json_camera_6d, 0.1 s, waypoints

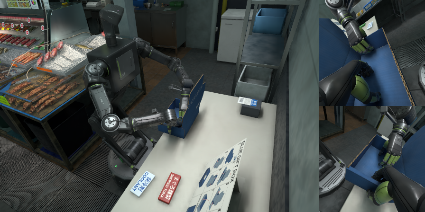R 72 152 1191, -11 79 60, 48 -49 73, 13, tips 15 35 122, 21 62 124, 4 64 123, -12 65 121, -28 66 109. L 152 70 1307, 3 80 60, 16 -60 78, 57, tips 15 -10 125, 21 -83 125, 4 -80 125, -13 -84 121, -27 -86 109. Base. Camera 870, -7 -80 -60
{"right": {"position": [0.072, 0.152, 1.191], "rotation": [-0.869, -0.368, 0.330, 0.483, -0.491, 0.725], "gripper": 0.013, "thumb": [0.015, 0.035, 0.122], "index": [0.021, 0.062, 0.124], "middle": [0.004, 0.064, 0.123], "ring": [-0.012, 0.065, 0.121], "little": [-0.028, 0.066, 0.109]}, "left": {"position": [0.152, 0.070, 1.307], "rotation": [-0.987, -0.068, 0.146, 0.157, -0.601, 0.783], "gripper": 0.057, "thumb": [0.015, -0.010, 0.125], "index": [0.021, -0.083, 0.125], "middle": [0.004, -0.080, 0.125], "ring": [-0.013, -0.084, 0.121], "little": [-0.027, -0.086, 0.109]}, "base": [0.000, 0.000, 0.000]}

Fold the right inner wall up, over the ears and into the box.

{"right": {"position": [0.072, 0.151, 1.189], "rotation": [-0.867, -0.374, 0.330, 0.494, -0.547, 0.676], "gripper": 0.000, "thumb": [0.018, 0.063, 0.110], "index": [0.020, 0.045, 0.118], "middle": [0.004, 0.055, 0.121], "ring": [-0.012, 0.062, 0.120], "little": [-0.028, 0.060, 0.109]}, "left": {"position": [0.152, 0.080, 1.319], "rotation": [-0.989, -0.072, 0.128, 0.146, -0.610, 0.779], "gripper": 0.039, "thumb": [0.014, -0.021, 0.124], "index": [0.022, -0.084, 0.125], "middle": [0.004, -0.086, 0.127], "ring": [-0.013, -0.083, 0.122], "little": [-0.027, -0.085, 0.110]}, "base": [0.000, 0.000, 0.000]}
